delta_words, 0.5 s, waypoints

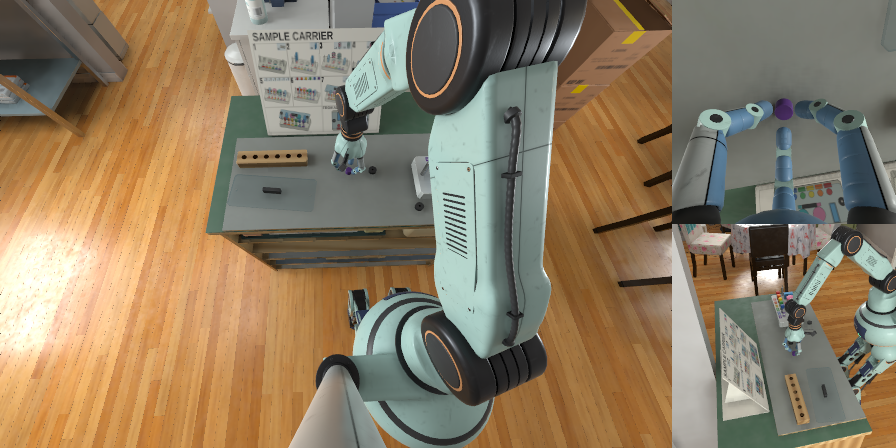R 44 629 451, 0 100 0, -69 0 72, 28, tips 0 -22 147, 19 11 147, -19 11 147. Base. Camera 1493, 0 93 36, 100 0 0

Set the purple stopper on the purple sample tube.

R down 19 tipaway 0 close 1t500501500i499500500m500500500 B500500500
